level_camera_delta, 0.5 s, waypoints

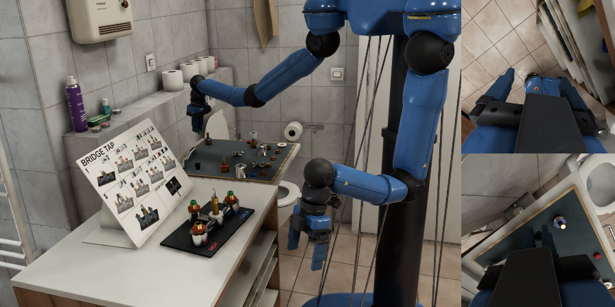R -196 585 1896, -12 98 12, 71 0 71, 18. L 147 642 924, -18 98 -9, -44 0 90, 94. Base. Camera 1564, -2 36 93, 100 7 0

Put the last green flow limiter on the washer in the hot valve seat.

R527471320506464508492 L500500500 B500500500
